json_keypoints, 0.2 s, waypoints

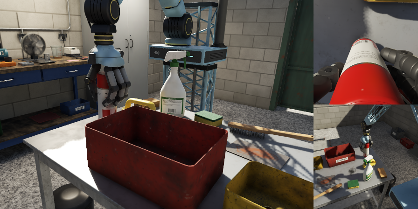R 728 161 122, 0 0 -100, -17 98 0, 58, tips 0 -43 175, 30 31 178, 0 39 179, -30 20 175. Camera 1213 751 348, -75 -58 -31, -62 79 3
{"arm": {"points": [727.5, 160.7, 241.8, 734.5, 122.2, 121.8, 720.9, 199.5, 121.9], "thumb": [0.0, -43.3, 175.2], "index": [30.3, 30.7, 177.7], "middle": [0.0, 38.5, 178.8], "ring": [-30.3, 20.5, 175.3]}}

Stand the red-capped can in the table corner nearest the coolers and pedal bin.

{"arm": {"points": [775.4, 144.4, 242.6, 781.6, 112.9, 122.7, 770.7, 175.6, 122.6], "thumb": [0.0, -17.8, 169.0], "index": [30.3, 15.7, 172.7], "middle": [0.0, 11.2, 172.1], "ring": [-30.3, 18.4, 174.8]}}
